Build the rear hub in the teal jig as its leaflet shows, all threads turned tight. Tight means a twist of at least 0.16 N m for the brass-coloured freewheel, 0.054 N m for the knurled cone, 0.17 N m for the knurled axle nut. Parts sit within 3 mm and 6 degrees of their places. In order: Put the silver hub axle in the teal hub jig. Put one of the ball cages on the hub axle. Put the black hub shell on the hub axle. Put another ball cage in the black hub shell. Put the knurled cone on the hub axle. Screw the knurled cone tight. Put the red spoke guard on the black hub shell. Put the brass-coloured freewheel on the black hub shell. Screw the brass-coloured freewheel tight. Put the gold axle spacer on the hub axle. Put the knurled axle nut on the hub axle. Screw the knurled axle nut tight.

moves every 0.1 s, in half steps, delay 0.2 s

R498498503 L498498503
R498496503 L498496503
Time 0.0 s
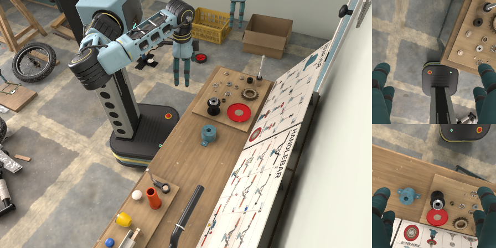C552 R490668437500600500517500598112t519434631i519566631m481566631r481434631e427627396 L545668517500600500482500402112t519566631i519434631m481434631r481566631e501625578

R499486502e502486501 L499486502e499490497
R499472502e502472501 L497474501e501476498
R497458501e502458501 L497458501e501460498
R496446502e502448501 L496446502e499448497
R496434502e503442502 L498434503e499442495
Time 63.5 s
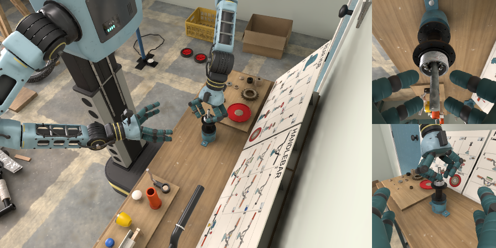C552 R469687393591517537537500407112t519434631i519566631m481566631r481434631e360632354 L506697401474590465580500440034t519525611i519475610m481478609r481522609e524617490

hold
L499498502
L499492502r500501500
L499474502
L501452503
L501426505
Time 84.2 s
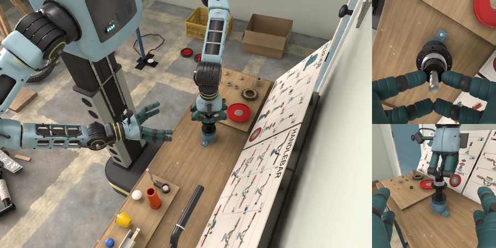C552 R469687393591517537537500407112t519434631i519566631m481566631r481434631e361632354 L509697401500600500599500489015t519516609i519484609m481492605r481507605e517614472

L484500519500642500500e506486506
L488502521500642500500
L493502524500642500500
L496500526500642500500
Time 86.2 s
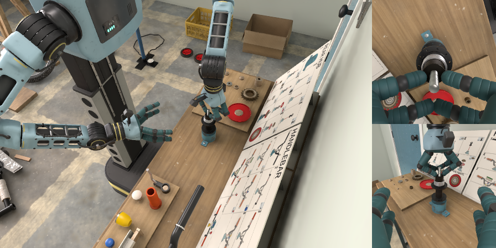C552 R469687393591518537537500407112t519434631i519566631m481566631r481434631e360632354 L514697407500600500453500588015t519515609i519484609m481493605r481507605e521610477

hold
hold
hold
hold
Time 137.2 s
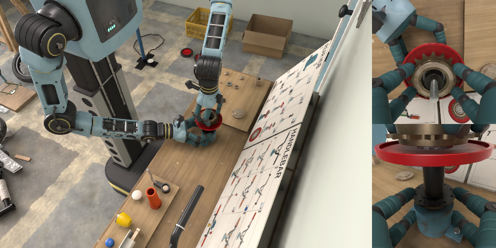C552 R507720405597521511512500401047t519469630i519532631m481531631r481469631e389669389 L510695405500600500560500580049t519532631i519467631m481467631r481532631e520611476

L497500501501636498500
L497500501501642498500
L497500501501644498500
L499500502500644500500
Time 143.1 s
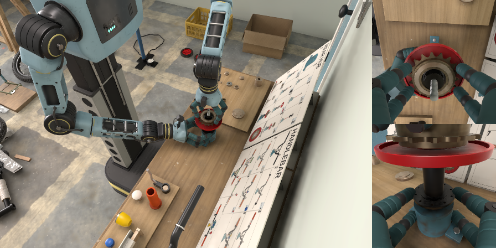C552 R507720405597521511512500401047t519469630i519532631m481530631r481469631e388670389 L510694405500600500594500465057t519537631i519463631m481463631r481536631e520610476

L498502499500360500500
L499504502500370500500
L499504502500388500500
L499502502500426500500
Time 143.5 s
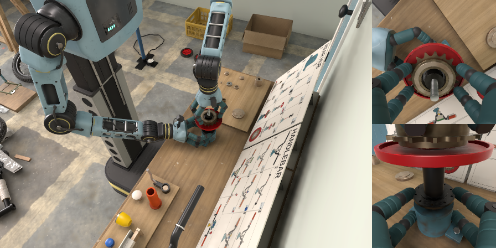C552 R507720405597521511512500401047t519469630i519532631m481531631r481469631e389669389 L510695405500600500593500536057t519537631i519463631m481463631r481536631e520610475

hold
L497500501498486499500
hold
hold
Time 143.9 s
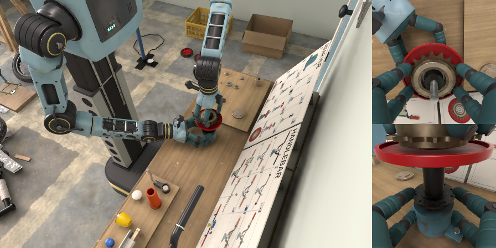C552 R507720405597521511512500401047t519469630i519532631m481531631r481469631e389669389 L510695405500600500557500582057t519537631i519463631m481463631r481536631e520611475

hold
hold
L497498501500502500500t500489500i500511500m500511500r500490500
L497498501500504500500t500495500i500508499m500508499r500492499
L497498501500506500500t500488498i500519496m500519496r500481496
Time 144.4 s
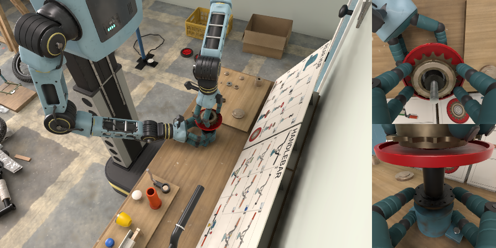C552 R507720405597521511512500401047t519469630i519532631m481531631r481469631e389669389 L510695405501600500555500584057t519537631i519463631m481463631r481536631e520611475

L499500502500508500500t500482495i500529491m500528491r500472491
L499500502500508500500t500480494i500531490m500531490r500469490
L499500502500512500500
L497500501500536500500
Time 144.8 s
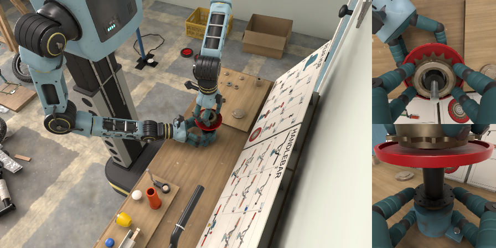C552 R507720405597521511512500401047t519469630i519532631m481530631r481469631e389669389 L510695405501600500557500582049t519532631i519467631m481467631r481533631e520611475

L497500501500568500500
L497500501500602500500
L497500501500624500500
L497500501501636498500
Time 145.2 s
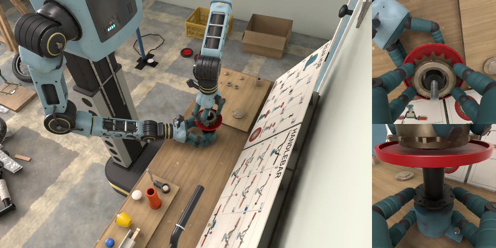C552 R507720405597521511512500401047t519469630i519532631m481531631r481469631e389669389 L510695405500600499571500570049t519532631i519467631m481467631r481532631e520611475

L497500501501640498500
L499500502501642498500
L499500502501642498500
L499500502501644498500
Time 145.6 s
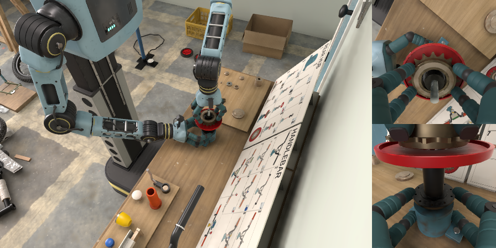C552 R507720405597521511512500401047t519469630i519532631m481531631r481469631e389669389 L510695405500600499600500503049t519532631i519467631m481467631r481532631e520611475

L499500502501644498500
L499500502501642498500
L499500502500642500500
L499500502500642500500
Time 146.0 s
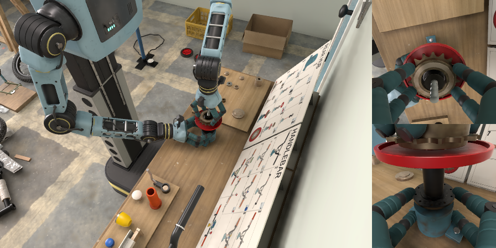C552 R507720405597521511512500401047t519469630i519532631m481531631r481469631e389669389 L509695405500600500570500429049t519532631i519467631m481467631r481532631e520611475

L499500502500642500500
L499500502499642497500e499492495
L499500502499644497500
L499500502498644499500
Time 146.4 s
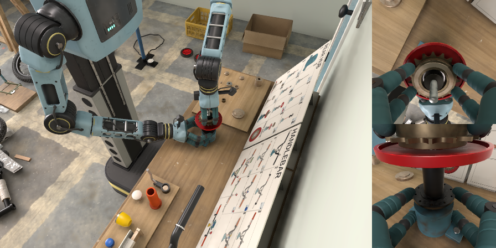C552 R507720405597521511512500401047t519469630i519531631m481531631r481469631e389669389 L510695405500600500496500400049t519532631i519467631m481467631r481532631e520611475

L500500500500644500500
L500500500500642500500
L498500499500642500500
L497500501500642500500
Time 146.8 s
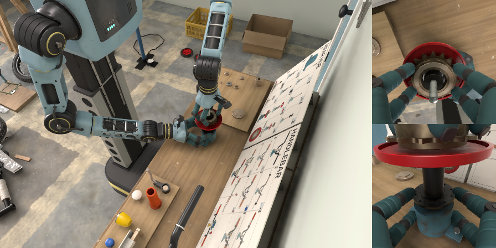C552 R507720405597521511512500401047t519469630i519531631m481531631r481469631e389669389 L510695405500600500423500436049t519532631i519467631m481467631r481532631e520610475

L497500501498642499500
L497500501498642499500
L497500501500644500500
L498500499500644500500
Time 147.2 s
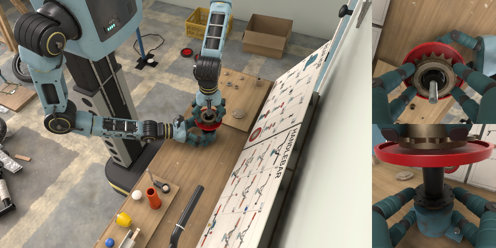C552 R507720405597521511512500401047t519469630i519531631m481531631r481469631e389669389 L510695405500600500401500513049t519532631i519467631m481467631r481532631e520610475

L498500499500640500500
L497500501500628500500
L497500501500610500500
L497500501500574500500
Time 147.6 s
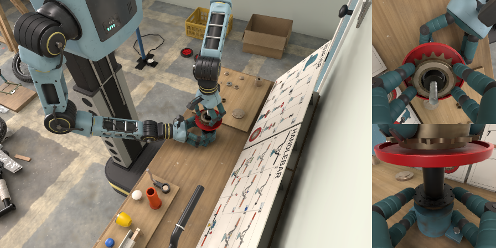C552 R507720405597521511512500401047t519469630i519532631m481530631r481469631e389669389 L510695405501600500434500575049t519532631i519467631m481467631r481532631e520610475

hold
hold
hold
hold
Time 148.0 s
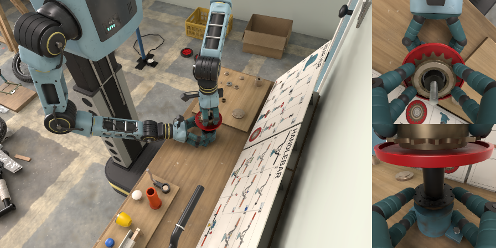C552 R507720405597521511512500401047t519469630i519531631m481530631r481469631e389669389 L510696405501600500488500599049t519532631i519467631m481467631r481532631e520610475

hold
Lt499482496i500528492m500528492r500472492
L499498502499496502500t499491499i500516497m500516497r500484497
L499498502499494502500t499501501i500502500m500501500r500499500
L499498502500488500500t500504500i500496500m500496500r500504500
L497496501500464500500t500505500i500495500m500495500r500505500
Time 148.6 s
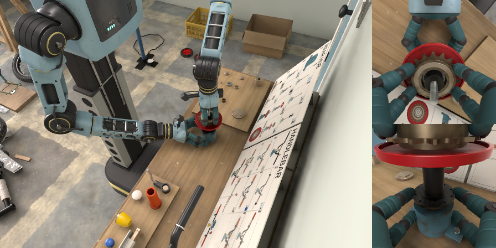C552 R507720405597521511512500401047t519469630i519532631m481530631r481469631e389669389 L510695405501600500488500599049t519532631i519467631m481467631r481532631e520610475

L497496501500432500500t500505500m500495500r500505500
L498494499500398500500t500502500m500498500r500502500e499494497
L499496502500376500500i500499500
L499496502500364500500t500499500
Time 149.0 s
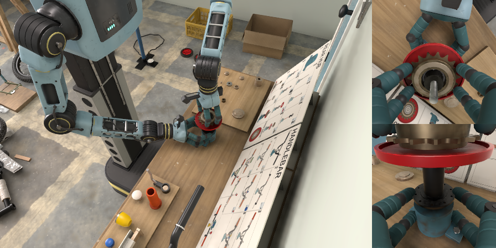C552 R507720405597521511512500401047t519469630i519532631m481530631r481469631e389669389 L509695405500600500464500593058t519537631i519463631m481463631r481537631e520610475

L499498502499360502500i500501500
L499498502499358502500
L497498501500356500500
L497498501500356500500
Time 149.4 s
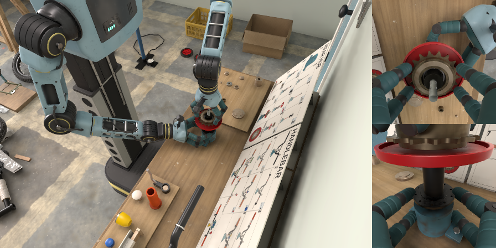C552 R507720405597521511512500401047t519469630i519532631m481530631r481469631e389669389 L510695405500600500409500542058t519537631i519463631m481463631r481537631e520609475

L497500501500356500500e499496497
L499500502500358500500
L499500502500358500500
L497498501500356500500
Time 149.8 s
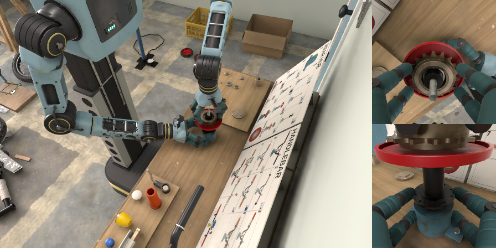C552 R507720405597521511512500401047t519469630i519532631m481530631r481469631e389669389 L510695405500600500408500461057t519537631i519464631m481463631r481537631e520610475

L497498501500356500500
L497498501500356500500
L500500500500358500500
L500500500500358500500
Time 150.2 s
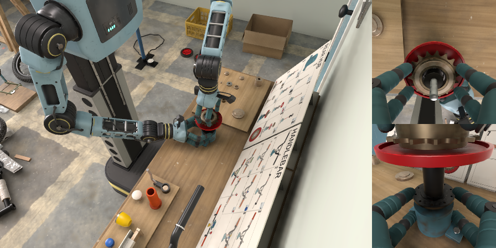C552 R507720405597521511512500401047t519469630i519531631m481530631r481469631e388669389 L510695405500600500467500406057t519537631i519464631m481463631r481537631e520609475

L499500502500356500500
L497498501500356500500
L497498501500356500500
L497500501500358500500e498496496
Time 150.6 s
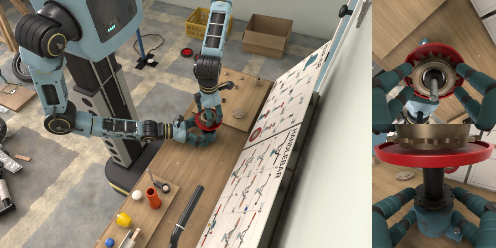C552 R507720405597521511512500401047t519469630i519531631m481530631r481469631e388669389 L510695405500600499547499412057t519537631i519464631m481463631r481537631e520610475

L497500501500358500500
L497500501500356500500
L497500501500356500500
L499502502500356500500
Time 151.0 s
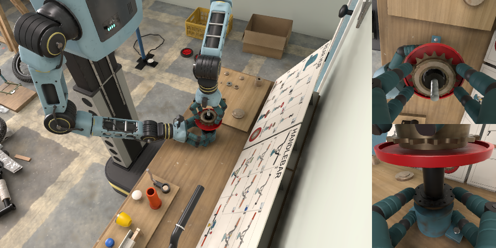C552 R507720405597521511512500401047t519469630i519532631m481530631r481469631e389669389 L510695405500600500597499475057t519537631i519464631m481463631r481537631e520609475

L499502502499360502500
L499504502499370502500
L499504502499390502500
L497502501500426500500
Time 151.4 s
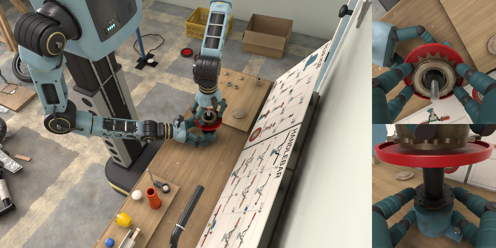C552 R507720405597521511512500401047t519469630i519532631m481530631r481469631e389668389 L510695405500600500584500554057t519537631i519464631m481463631r481537631e520610475

hold
L498500499500486500500
hold
hold
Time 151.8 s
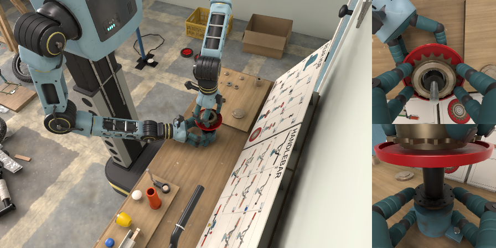C552 R507720405597521511512500401047t519469630i519532631m481530631r481469631e389668389 L510696405500600500556500583057t519537631i519464631m481463631r481537631e520611475

hold
L497498501500502500500t500489500i500510500m500511500r500489500
L497498501500504500500t500493499i500511499m500511499r500489499
L497500501500506500500t500485497i500523495m500523495r500477495
L497500501500508500500t500480494i500531490m500531490r500469490
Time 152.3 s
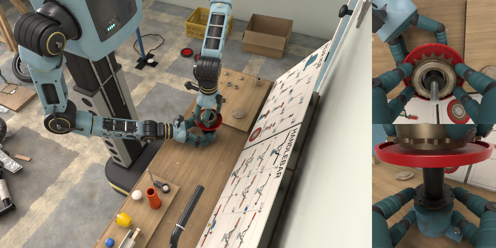C552 R507720405597521511512500401047t519469630i519532631m481530631r481469631e389668389 L510695405500600500555500583049t519532631i519467631m481467631r481533631e520611475

L499500502500508500500
L499500502500512500500
L499500502500536500500
L497500501500568500500
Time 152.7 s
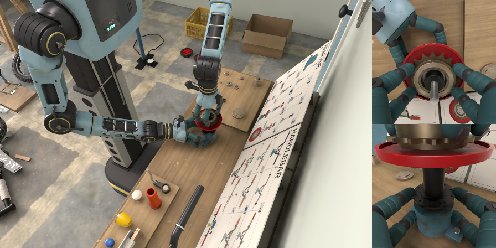C552 R507720405597521511512500401047t519469630i519531631m481530631r481469631e389668389 L510695405500600500559500581049t519532631i519467631m481467631r481532631e520611475

L497500501500602500500e499494495
L497500501501624498500
L497500501501636498500
L497500501501640498500
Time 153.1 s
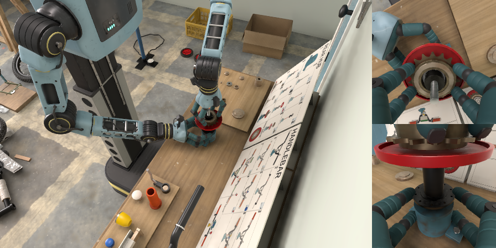C552 R507720405597521511512500401047t519469630i519532631m481530631r481469631e389669389 L510695405500600500586500551049t519532631i519467631m481467631r481532631e520611475

L499500502500642500500
L499500502500642500500
L499500502500642500500
L499500502501642498500
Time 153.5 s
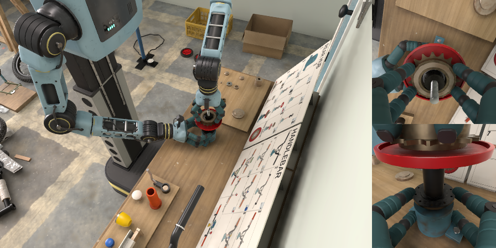C552 R507720405597521511512500401047t519469630i519531631m481530631r481469631e389669389 L510696405500600500596500473049t519532631i519467631m481467631r481532631e520610475

L499500502501644498500
L499500502500644500500
L499500502500644500500
L499500502498642499500
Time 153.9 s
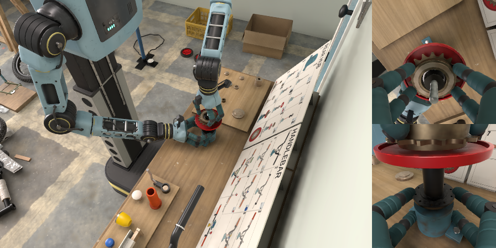C552 R507720405597521511512500401047t519469630i519531631m481530631r481469631e389669389 L510696405500600500545500411049t519532631i519467631m481467631r481532631e520610475

L497500501498642499500
L497500501500642500500
L498500499500642500500
L498500499500642500500
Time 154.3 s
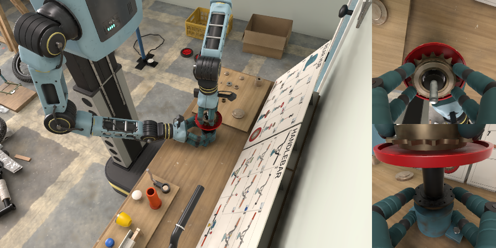C552 R507720405597521511512500401047t519469630i519531631m481530631r481469631e389669389 L510696405500600500475500403049t519532631i519467631m481467631r481532631e520610475

L497500501498644499500
L497500501498644499500e501492498
L497500501500644500500
L497500501500642500500
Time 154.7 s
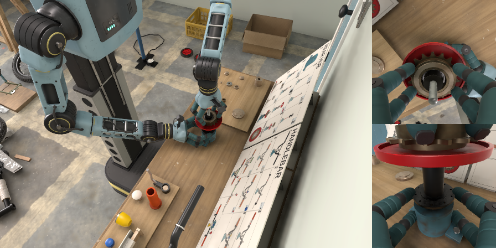C552 R507720405597521511512500401047t519469630i519531631m481530631r481469631e389669389 L510696405501600500407501462049t519532631i519467631m481467631r481532631e519610475

L500500500500642500500
L499500502500642500500
L499500502500642500500
L497500501502640501500
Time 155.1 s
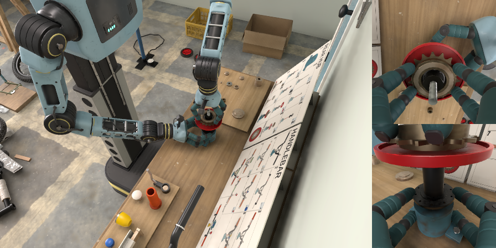C552 R507720405597521511512500401047t519469630i519531631m481530631r481469631e388669389 L510696405501600500406501533049t519532631i519467631m481467631r481532631e520609474

L497500501502630501500
L497500501502610501500
L497500501500574500500
hold
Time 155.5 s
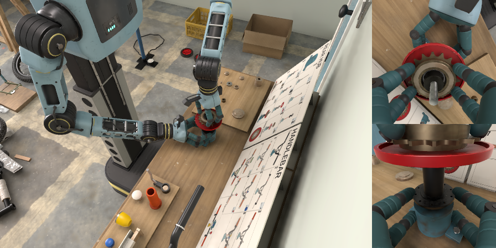C552 R507720405597521511512500401047t519469630i519531631m481530631r481469631e388669389 L510696405500600500466500594049t519532631i519467631m481467631r481532631e520610475

L497500501500514500500
hold
hold
hold
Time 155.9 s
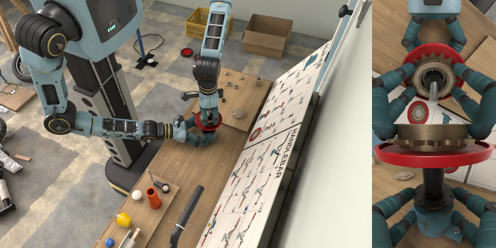C552 R507720405597521511512500401047t519469630i519531631m481530631r481469631e388669389 L510696405501600500490500599049t519532631i519467631m481467631r481532631e520610475

L499500502500498500500t499483496i500528492m500528492r500473492
L499500502500496500500t499491499i500516497m500516497r500485497
L499500502500494500500t500501500i500502499m500501499r500499499
L499498502500488500500t500504500i500496500m500496500r500504500
L499498502500462500500t500505500m500495500r500505500
L497496501500432500500t500505500i500495500m500495500r500505500
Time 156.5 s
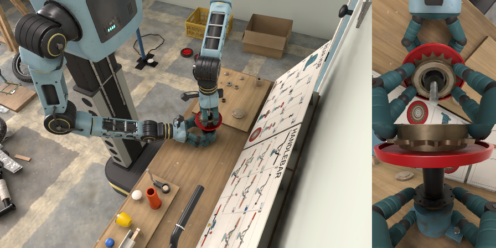C552 R507720405597521511512500401047t519469630i519531631m481530631r481469631e388669389 L510696405501600500488500599049t519532631i519467631m481467631r481533631e520610475

L497494501499398502500t500502500i500497500m500498500r500503500
Rt500520496i500467487m500470491r500532489 L498494499499376502500i500499500r500501500e499494497
L499496502500364500500t500499500r500499500
L500498500500360500500r500499500
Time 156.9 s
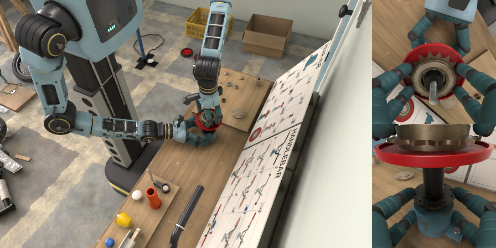C552 R507720405597521511512500401047t519469630i519531631m481530631r481469631e388669389 L510695405500600500457500590058t519537631i519463631m481463631r481537631e520610475

L499498502500358500500
L497498501500356500500
L497498501500356500500
L497500501500356500500
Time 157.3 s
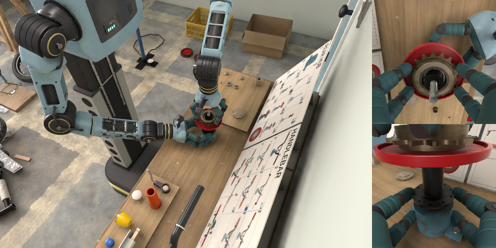C552 R507720405597521511512500401047t519468631i519531631m481530631r481469631e389669389 L510695405500600500405500532058t519537631i519463631m481463631r481537631e520609475

L499500502498358499500
L499500502498358499500
L499498502500358500500e500496500
L497498501500356500500
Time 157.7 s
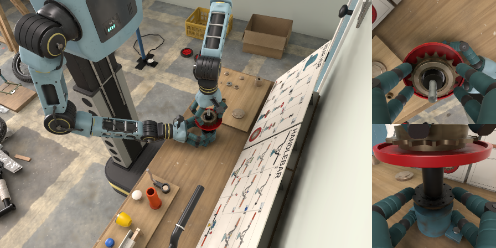C552 R507720405597521511512500401047t519468631i519531631m481530631r481469631e388669389 L510695405500600500413500451057t519537631i519463631m481463631r481537631e520609475

L497498501500356500500
L497498501500356500500
L499500502500356500500
L499500502500356500500
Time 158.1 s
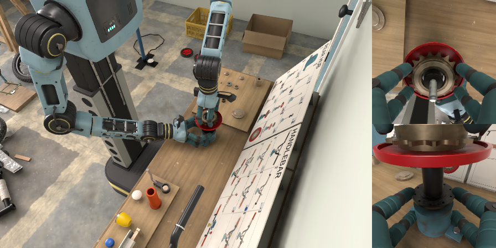C552 R507720405597521511512500401047t519468631i519531631m481530631r481469631e388669389 L510695405500600500477500403057t519537631i519463631m481463631r481537631e520609475

L499500502500358500500
L499498502500358500500
L499498502500358500500
L499498502500356500500e499496497
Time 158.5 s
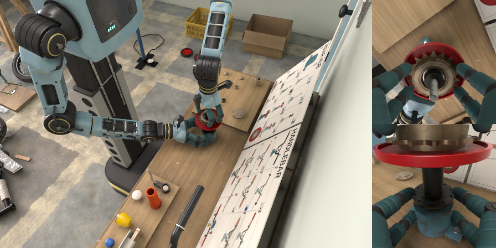C552 R507720405597521511512500401047t519468631i519531631m481530631r481469631e388669389 L510695405500600500556500417057t519537631i519463631m481463631r481537631e520610475

L497500501500356500500
L497500501500356500500
L497502501500358500500
L499504502500360500500
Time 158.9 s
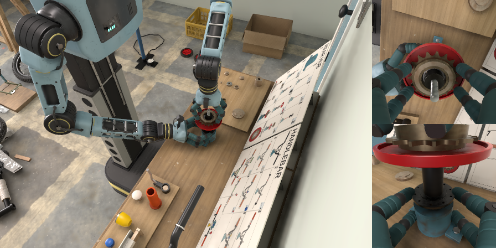C552 R507720405597521511512500401047t519468631i519531631m481530631r481469631e388669389 L510695405500600500599500485057t519537631i519463631m481463631r481537631e520609475

L499504502500370500500
L499504502498388499500
L497502501498426499500
hold
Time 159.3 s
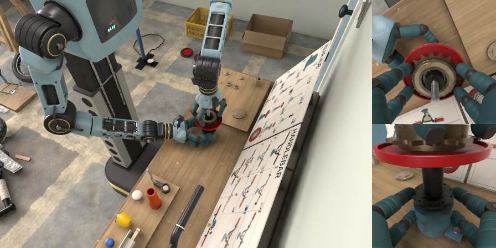C552 R507720405597521511512500401047t519468631i519531631m481530631r481469631e388669389 L510696405500600500579500561057t519537631i519463631m481463631r481537631e520610475

L499500502499486502500
Li500501500
hold
hold
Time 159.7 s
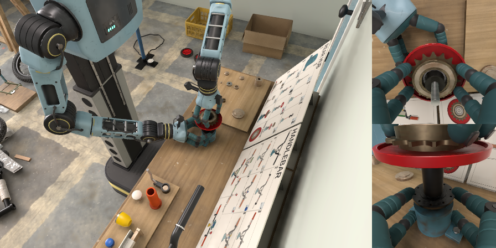C552 R507720405597521511512500401047t519468631i519531631m481530631r481469631e388669389 L509696405501600500555500583057t519537631i519463631m481463631r481537631e520610475

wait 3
L499500502t499500501
hold
hold
L499500502500502500500t500489500i500511500m500511500r500490500
L499500502500506500500t500493499i500511499m500511499r500489499
Lt500485496i500523495m500523495r500477495
L499502502500508500500t500480494i500531490m500530490r500470490
